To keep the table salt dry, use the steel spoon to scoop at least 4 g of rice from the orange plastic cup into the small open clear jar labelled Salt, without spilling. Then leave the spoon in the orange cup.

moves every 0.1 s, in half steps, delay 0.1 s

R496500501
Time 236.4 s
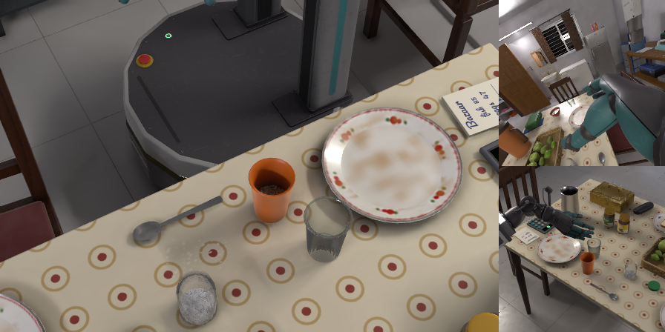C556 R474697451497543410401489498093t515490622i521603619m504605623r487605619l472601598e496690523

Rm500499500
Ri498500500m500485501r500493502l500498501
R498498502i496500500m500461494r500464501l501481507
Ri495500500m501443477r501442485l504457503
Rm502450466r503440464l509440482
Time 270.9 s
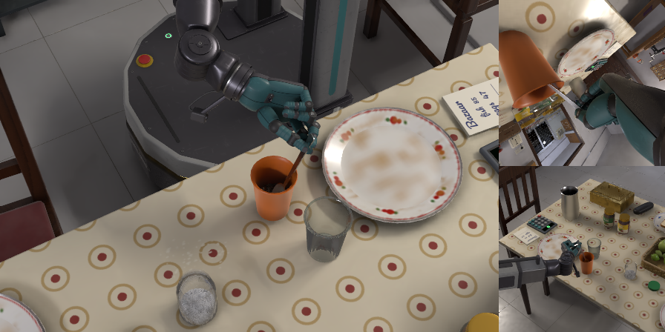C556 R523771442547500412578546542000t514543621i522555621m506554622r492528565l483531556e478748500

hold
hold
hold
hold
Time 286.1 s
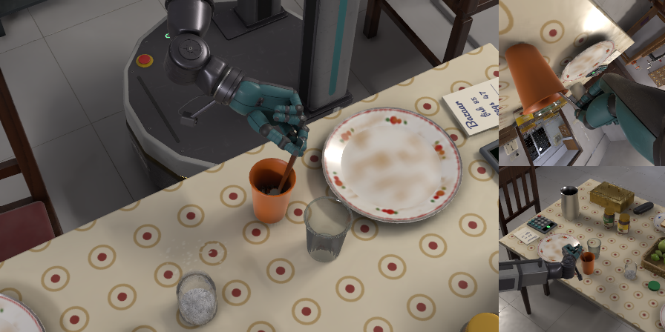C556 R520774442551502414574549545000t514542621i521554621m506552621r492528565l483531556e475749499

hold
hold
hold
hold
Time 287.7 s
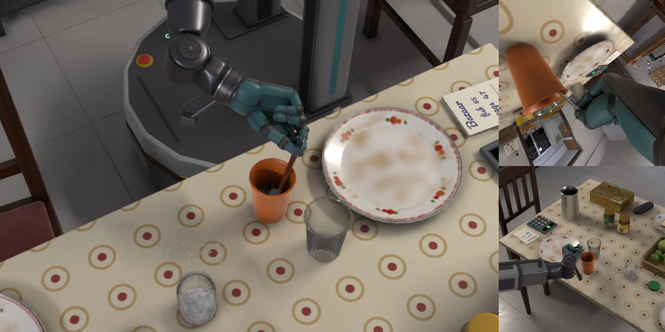C556 R520774442551502414574549545000t514542621i521554621m506552621r492528565l483531556e475749499

hold
hold
hold
hold
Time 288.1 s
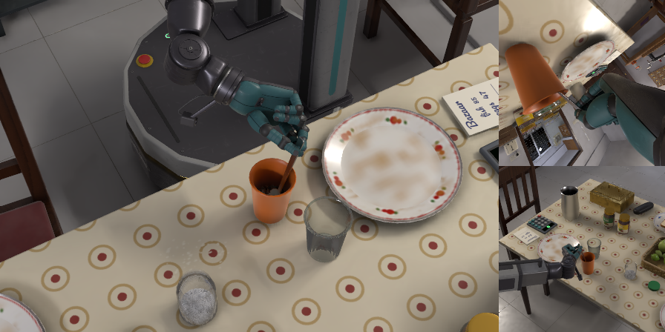C556 R520774442551502414574549545000t514542621i521554621m506552621r492528565l483531556e475749499

hold
hold
hold
hold
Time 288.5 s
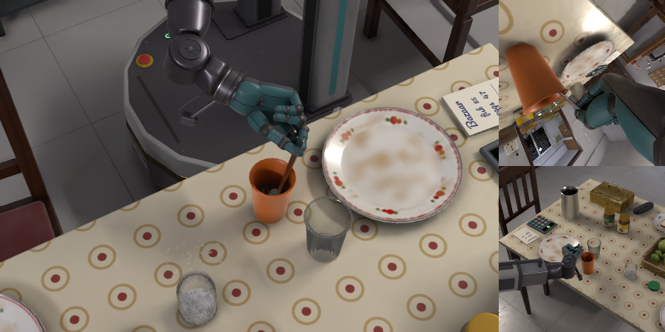C556 R520774442551502414574549545000t514542621i521554621m506552621r492528565l483531556e475749499

hold
hold
Rt502533480i500486494m498481488
hold
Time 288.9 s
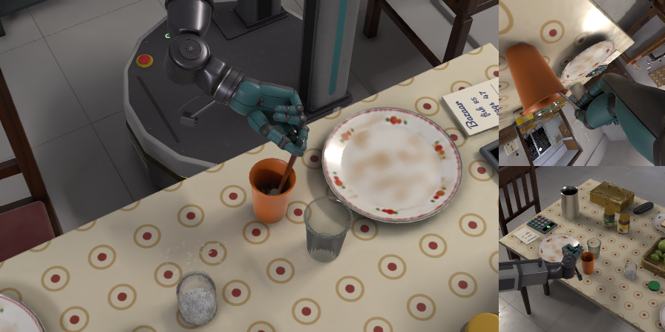C556 R520774442551502414574549545000t514542621i521554621m506552621r492528565l483531556e475749499

Ri499488495
Ri496492497
hold
Ri497490496
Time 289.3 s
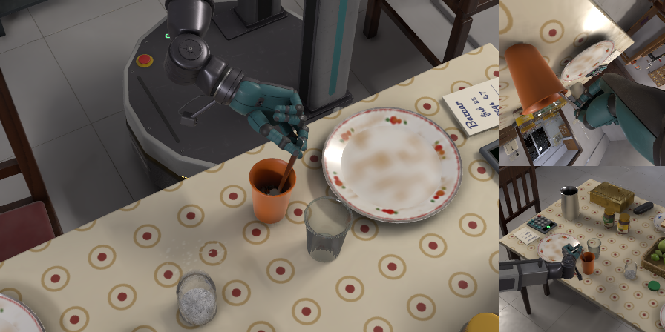C556 R520774442551502414574549545000t514542621i524555621m506552622r492528565l483531556e475749498

Ri498487495m498480487
hold
hold
Ri497489496
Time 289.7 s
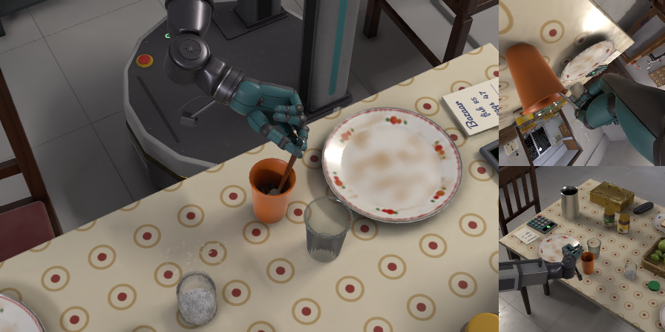C556 R520774442551502414574549545000t514542621i524555621m506552622r492528565l483531556e475749498

hold
hold
hold
hold
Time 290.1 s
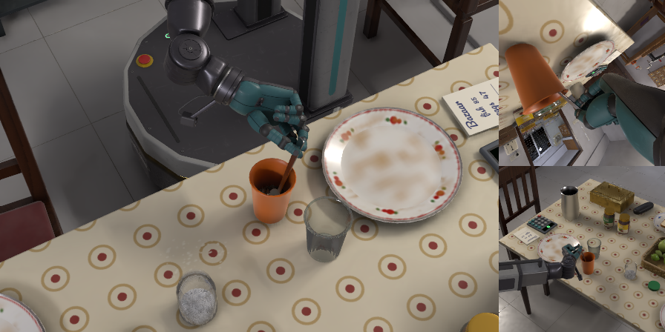C556 R520774442551502414574549545000t514542621i524555621m506552622r492528565l483531556e475749498

Rt503533480i497488495
hold
hold
hold
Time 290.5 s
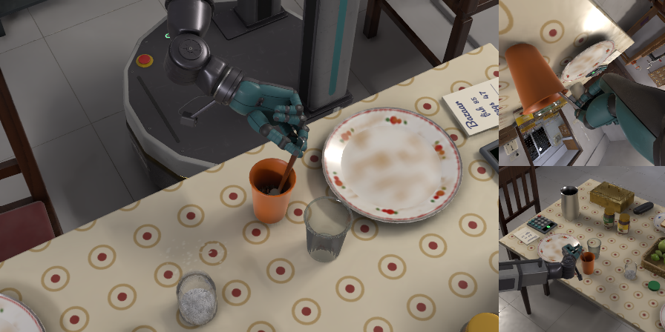C556 R520774442551502414574549545000t514542621i523555621m506552622r492528565l483531556e475749498

hold
hold
hold
hold
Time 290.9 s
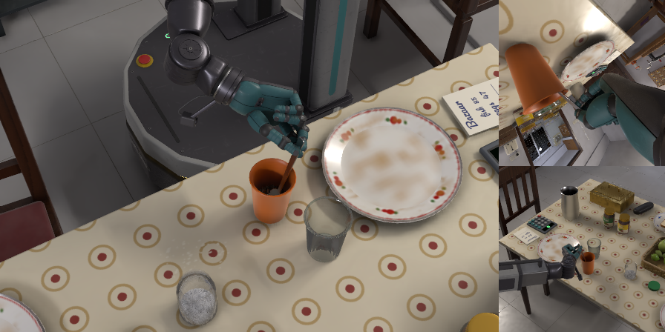C556 R520774442551502414574549545000t514542621i523555621m506552622r492528565l483531556e475749498

hold
hold
hold
hold
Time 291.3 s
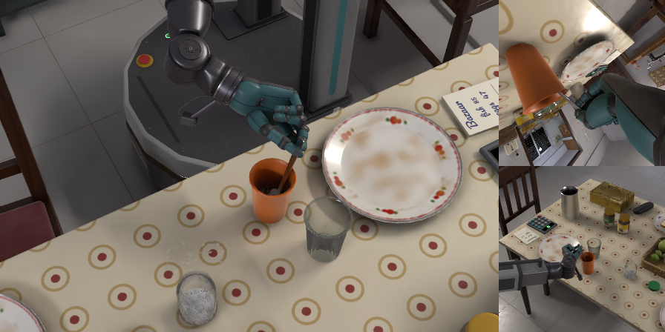C556 R520774442551502414574549545000t514542621i523555621m506552622r492528565l483531556e475749498

Ri498487495
hold
hold
hold
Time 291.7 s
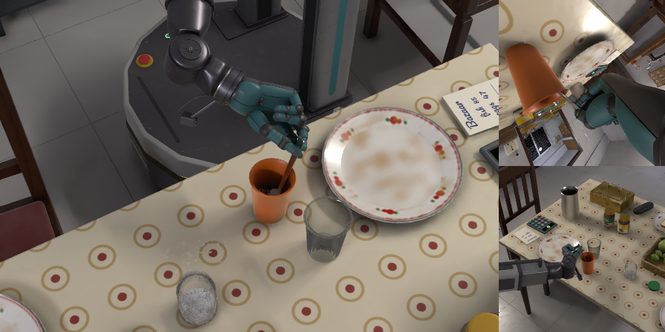C556 R520774442551502414574549545000t514542621i524555621m506552622r492528565l483531556e475749499

hold
hold
hold
hold
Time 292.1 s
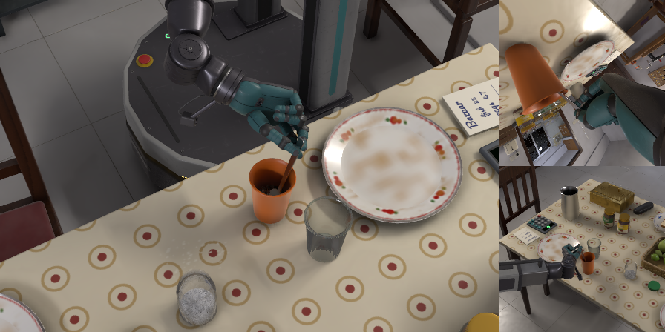C556 R520774442551502414574549545000t514542621i524555621m506552622r492528565l483531556e475749498

hold
hold
hold
hold
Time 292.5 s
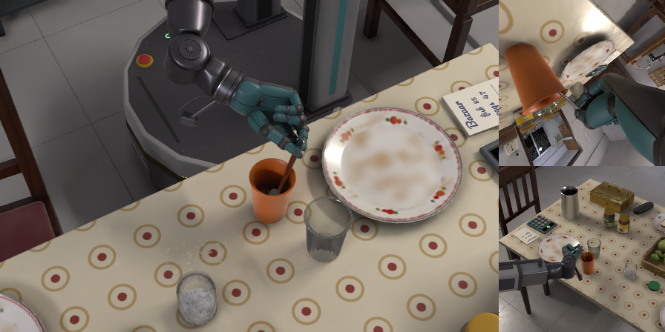C556 R520774442551502414574549545000t514542621i524555621m506552622r492528565l483531556e475749498

Rt503530482i496489496m499482489
Rt503529484i497490496m499483490
Rt503528485m499484490
Rt503527486m499485491
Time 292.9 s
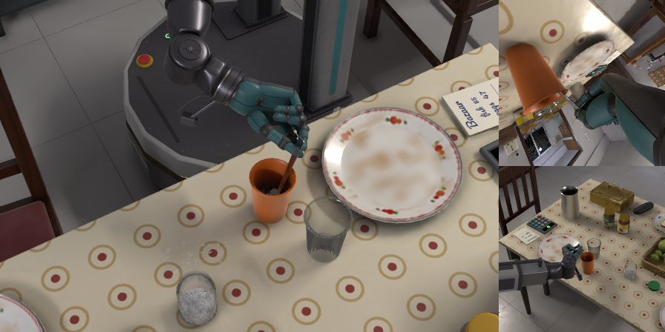C556 R520774442551502414574549545000t514542621i523555621m505552622r492528565l483531556e475749498

Rt502526486
hold
Ri498491496m498484490
Rt502525486
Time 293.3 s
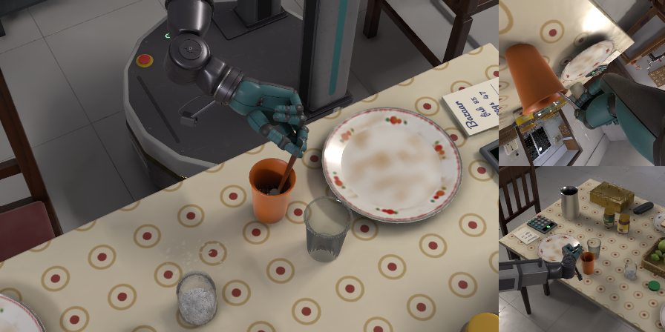C556 R520774442551502414574549545000t515542622i524555621m507552622r492528565l483531556e475749498

hold
Rt502525487m499485491
hold
hold
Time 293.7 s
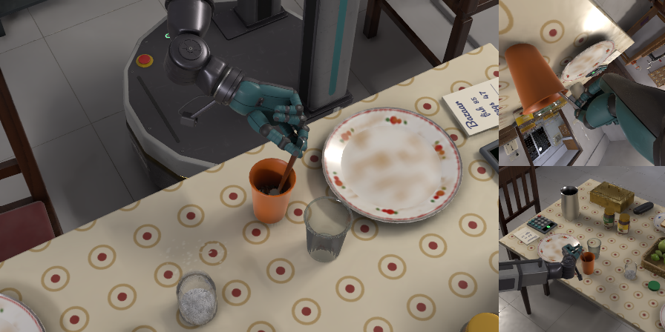C556 R520774442551502414574549545000t515542622i524555621m506552622r492528565l483531556e475749498

hold
hold
hold
hold
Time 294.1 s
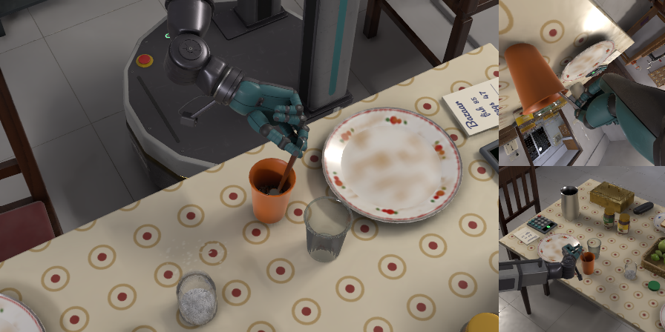C556 R520774442551502414574549545000t515542622i524555621m506552622r492528565l483531556e475749498

hold
hold
hold
hold
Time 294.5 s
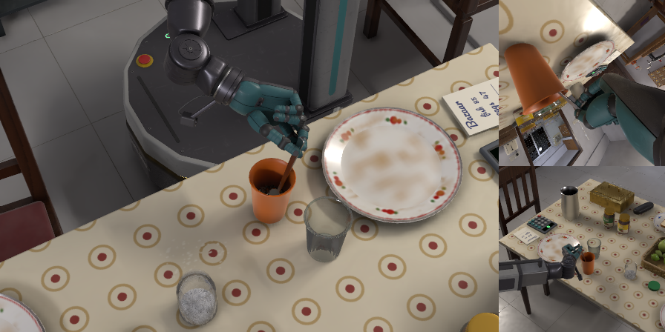C556 R520774442551502414574549545000t515542622i524555621m506552622r492528565l483531556e475749498

hold
hold
hold
hold
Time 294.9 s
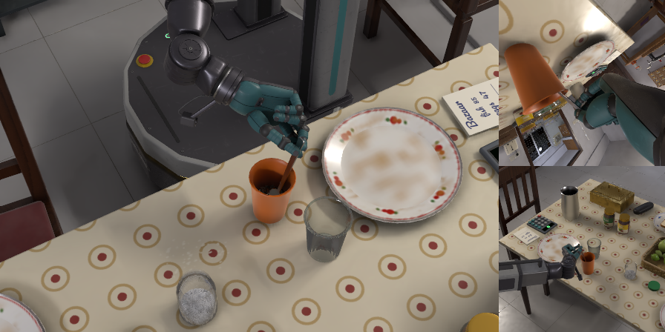C556 R520774442551502414574549545000t515542622i524555621m506552622r492528565l483531556e475749498

hold
Rt502523488i498492497m499487492
Rt501520490i498493498m499488493
Rt501517492i498495499m499489494
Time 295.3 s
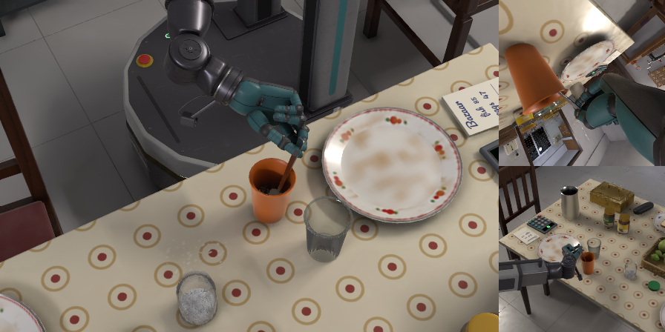C556 R520774442551502414574549545000t515542622i524555621m507553622r492528565l483531556e475749498

Rt500516493
Rt500515494i499496499
Rt500514494m498490495
Ri500497499m498491495
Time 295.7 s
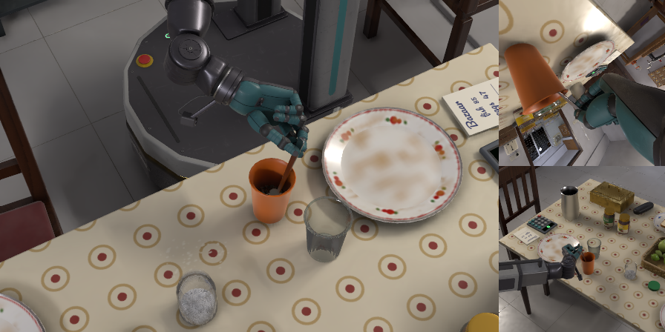C556 R520774442551502414574549545000t515541622i523555621m507553622r492528565l483531556e475749498

hold
Rt500514494
Rt501513494i499497499m500492496
Rm500493496
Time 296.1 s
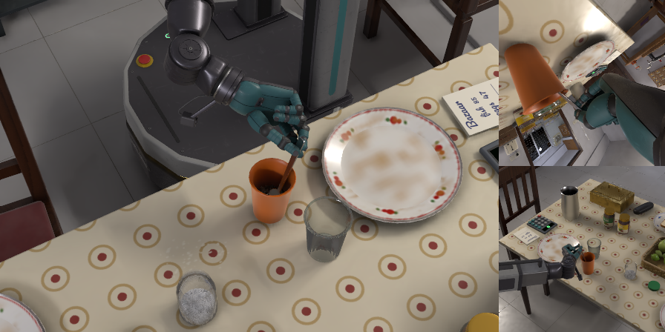C556 R520774442551502414574549545000t514541622i523556621m505553622r492528565l483531556e475749499

hold
Rm500491496
hold
hold
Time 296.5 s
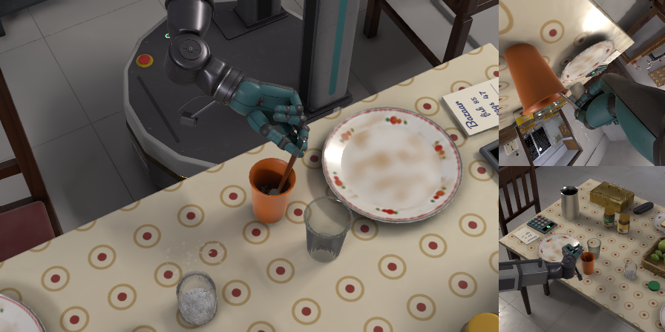C556 R520774442551502414574549545000t514541622i523556621m506553622r492528565l483531556e475749499

hold
hold
hold
hold
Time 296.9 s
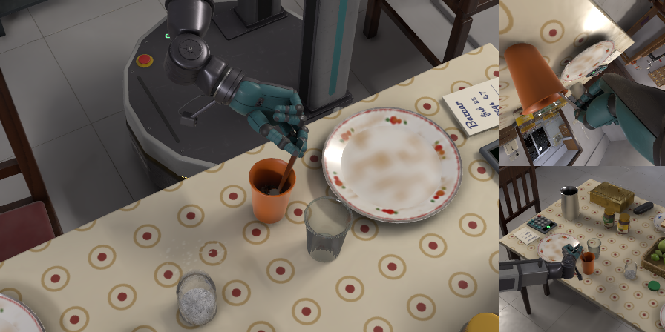C556 R520774442551502414574549545000t515541622i523556621m507553622r492528565l483531556e475749498

hold
hold
hold
hold
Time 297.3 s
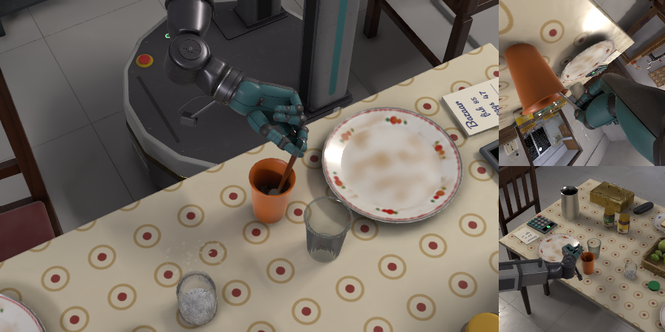C556 R520774442551502414574549545000t515541622i523556621m507553622r492528565l483531556e475749498

Rm498490495
hold
hold
Rm500492496
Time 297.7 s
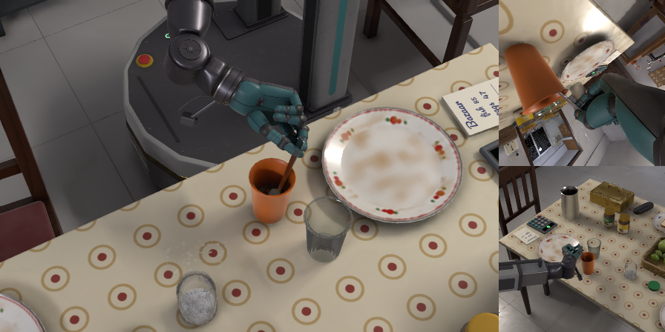C556 R520774442551502414574549545000t514541622i523556621m505553622r492528565l483531556e475749498

Rt501511496i500499500m500494497
Rt501510496i501500500m500495497
Rt501508497i500501500
hold
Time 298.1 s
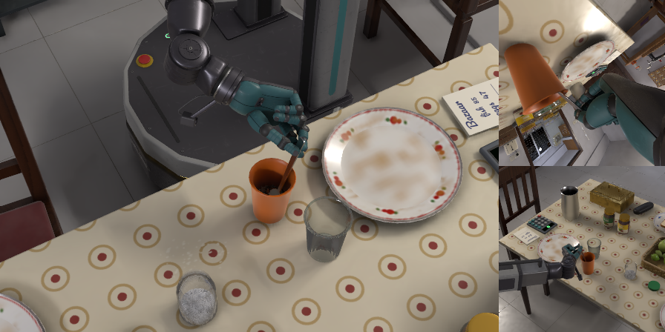C556 R520774442551502414574549545000t514541622i523557622m506553622r492528565l483531556e475749499

Rt501507498i500501500m500495498
Rm500496498
Rt502507497i500501500
Ri500501500m499495498
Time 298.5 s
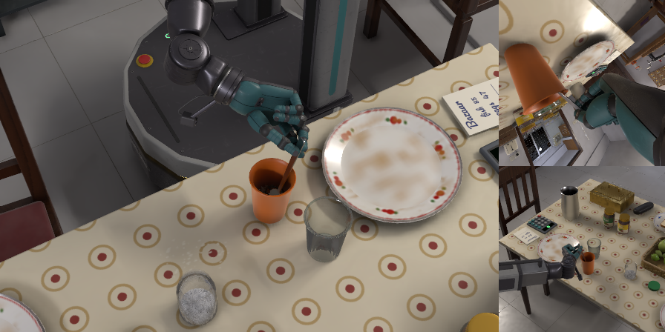C556 R520774442551502414574549545000t515541622i523558622m507554622r492528565l483531556e475749498

Rt502506498l501500501
Rt501506498i500501500r500501499l501500502
hold
Rt501507498i500499500
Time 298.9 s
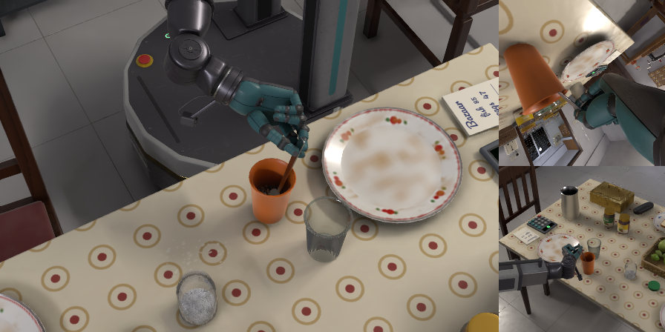C556 R520774442551502414574549545000t515541622i523559622m506554623r492529565l483531557e475749498

hold
hold
hold
hold
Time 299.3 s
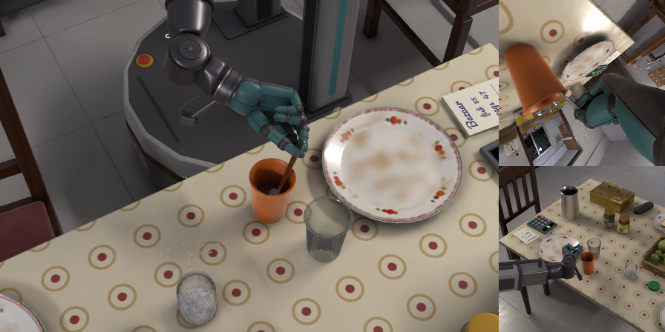C556 R520774442551502414574549545000t515541622i523558622m506554623r492529565l483531557e475749498

hold
hold
hold
hold
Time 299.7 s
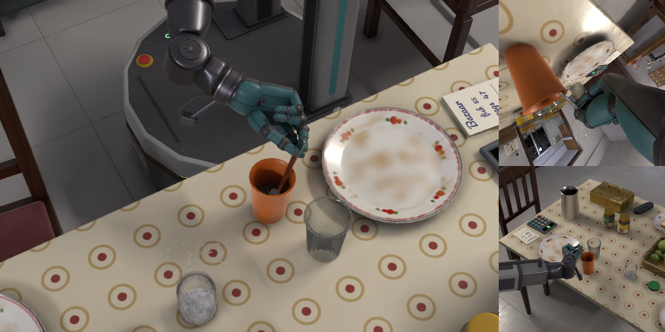C556 R520774442551502414574549545000t515541622i523558622m506554623r492529565l483531557e475749498

hold
hold
hold
hold
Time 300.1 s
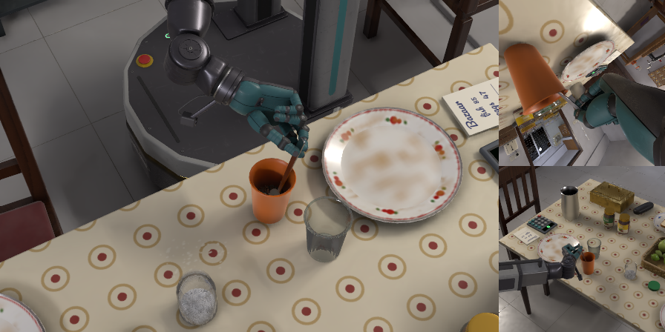C556 R520774442551502414574549545000t515541622i523558622m506554623r492529565l483531557e475749498

hold
hold
hold
hold
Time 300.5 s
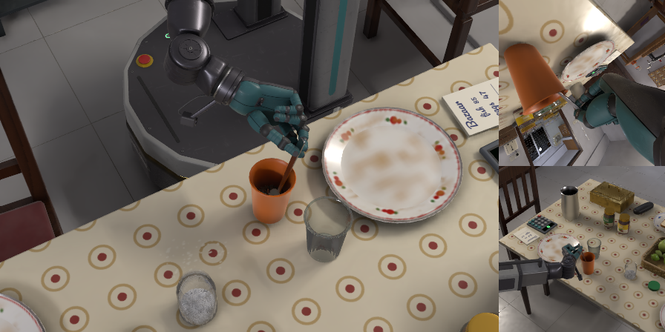C556 R520774442551502414574549545000t515541622i523558622m506554623r492529565l483531557e475749498

hold
hold
Rt500509496i500499500m500493497r500500499l500500503
Rt500516493i499495499m500490495
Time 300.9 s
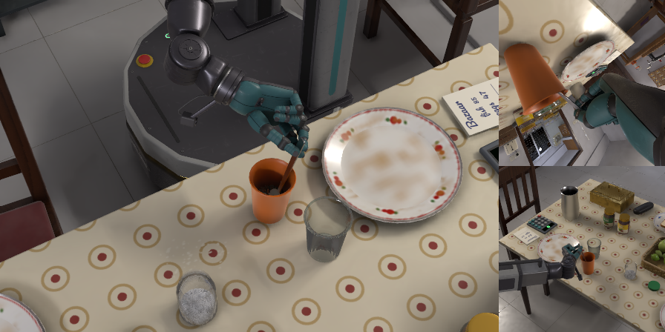C556 R520774442551502414574549545000t515541622i523558622m506554623r492529565l483531557e475749498

Rt502522489i499492497m499487493l501500502
Ri499493498m498486493r500500498l501500500
Rt502522490i499493498m498485493l501500499
Rr500500497
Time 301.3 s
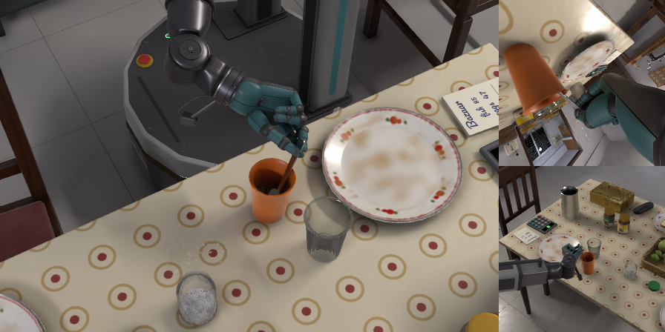C556 R520774442551502414574549545000t515542622i523556621m508553623r492529565l483531558e475749498

Rt501522489m496485492
hold
hold
hold
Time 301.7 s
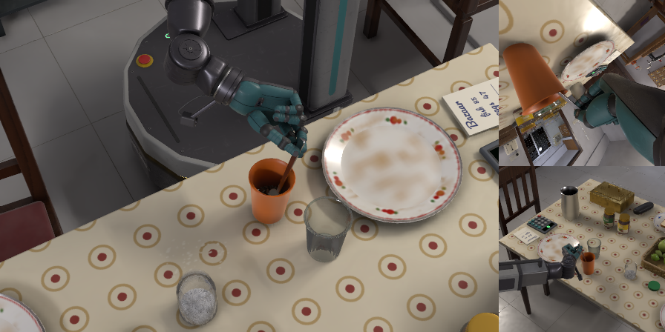C556 R520774442551502414574549545000t515542622i523555621m508553623r493529564l483531557e475749498

hold
hold
hold
hold
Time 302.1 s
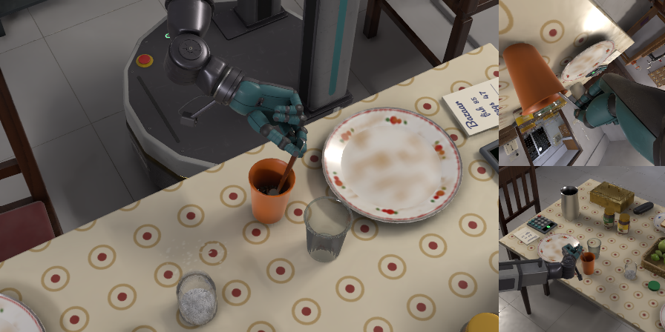C556 R520774442551502414574549545000t515542622i523555621m508553623r493529564l483531557e475749498

hold
Rt502523488i499495498m496485491
hold
hold
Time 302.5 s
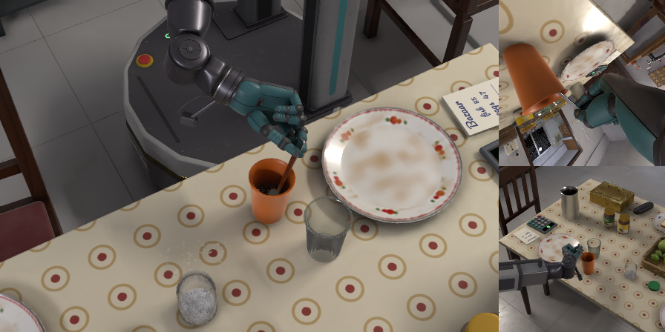C556 R520774442551502414574549545000t515542622i523556621m508553623r493529564l483531557e475749498

hold
hold
hold
hold
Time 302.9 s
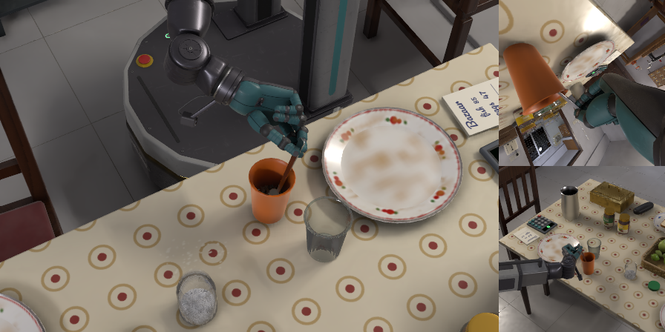C556 R520774442551502414574549545000t515542622i523556621m507553623r493529564l483531557e475749498

hold
hold
hold
hold
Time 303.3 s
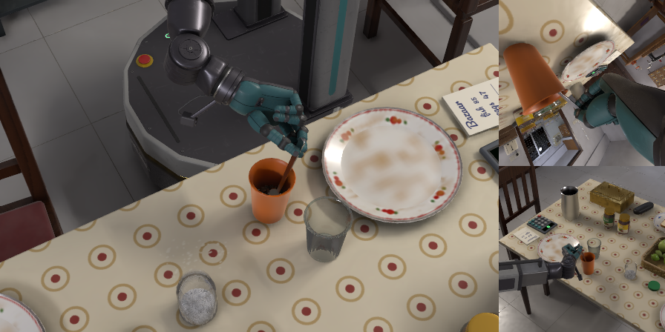C556 R520774442551502414574549545000t515542622i523556621m507553623r493529564l483531557e475749499

hold
hold
hold
hold
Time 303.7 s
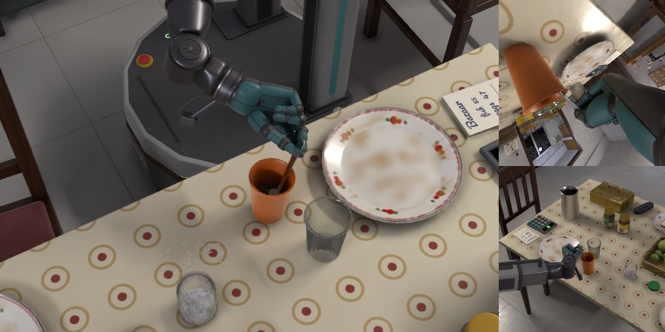C556 R520774442551502414574549545000t515542622i523556621m507553623r493529564l483531557e475749499

Rt502523489i500495499m497483490
Rt503528485i499492498m497481488r499500499
Rt506536476i498487495m497476484
Rt506538475i497486495
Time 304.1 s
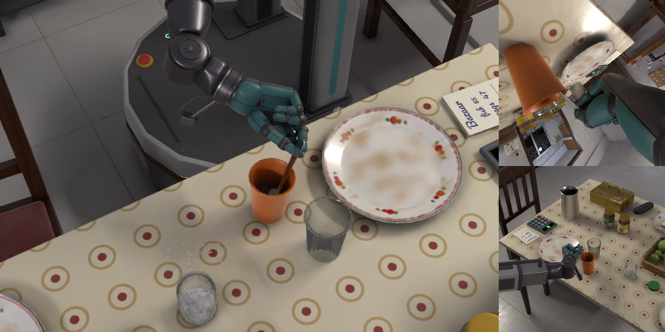C556 R520774442551502414574549545000t515542622i523555621m507553623r492529564l483531557e475749498

Rt506539474i497486494m497475483
hold
hold
hold
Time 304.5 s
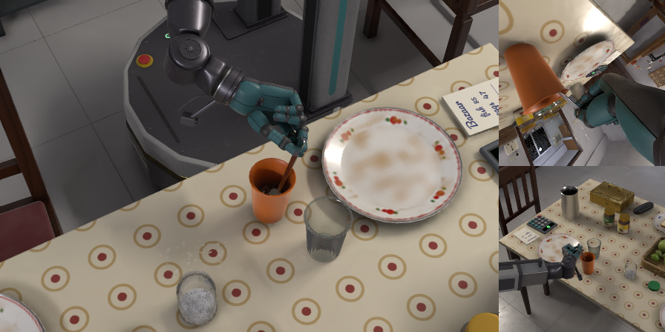C556 R520774442551502414574549545000t515543622i521555621m506553623r492529564l483531557e475749499

hold
hold
hold
hold
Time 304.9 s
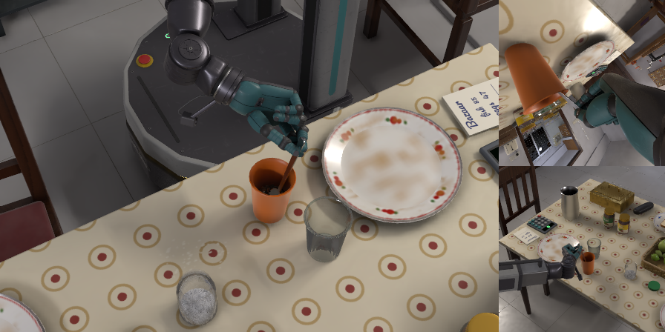C556 R520774442551502414574549545000t515543622i521555621m506553623r492529564l483531557e475749499

hold
hold
hold
hold
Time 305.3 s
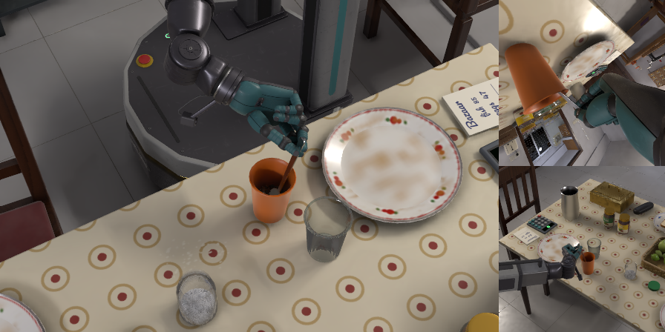C556 R520774442551502414574549545000t515543622i521555621m506553623r492529564l483531557e475749499

hold
Rm497474482
hold
hold
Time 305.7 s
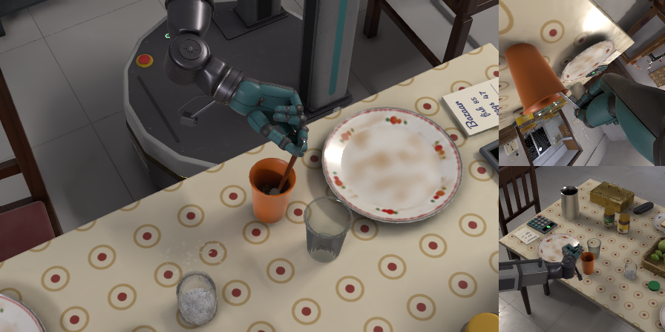C556 R520774442551502414574549545000t515543622i521555621m506553623r492529564l483531557e475749499

hold
hold
hold
hold
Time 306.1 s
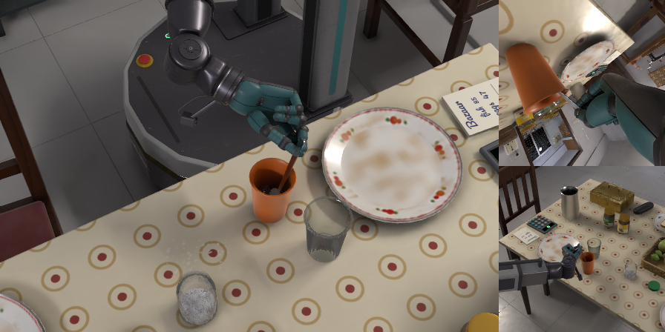C556 R520774442551502414574549545000t515543622i521555621m506553623r492529564l483531557e475749499

hold
hold
hold
hold
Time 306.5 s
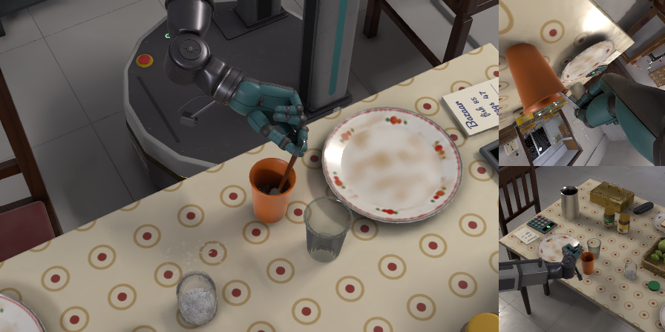C556 R520774442551502414574549545000t515543622i521555621m506553623r492529564l483531557e475749499

hold
hold
hold
hold
